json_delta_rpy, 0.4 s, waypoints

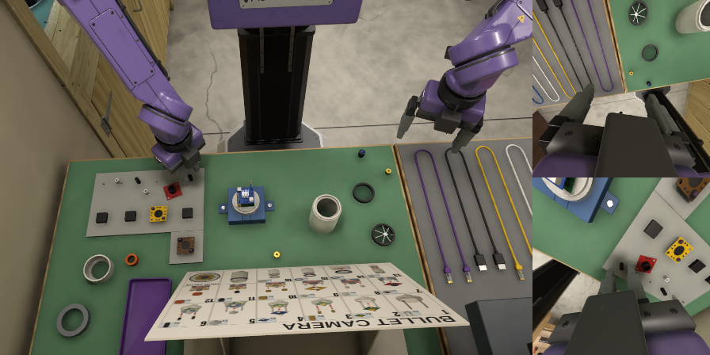R 414 -235 49, 0 0 -100, 71 -71 0, 23. L 440 252 174, 0 0 -100, -39 -92 0, 94. Base. Camera 833 -86 796, -46 3 -89, 6 100 0

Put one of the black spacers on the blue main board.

{"right": {"position": {"x": 0.2, "y": -1.0, "z": -20.9}, "rotation": {"roll": 0.2, "pitch": 0.1, "yaw": -0.2}}, "left": {"position": {"x": 0.0, "y": 0.4, "z": -0.1}}, "base": {"forward": -0.1, "left": 0.0, "turn_left": 0.0}}
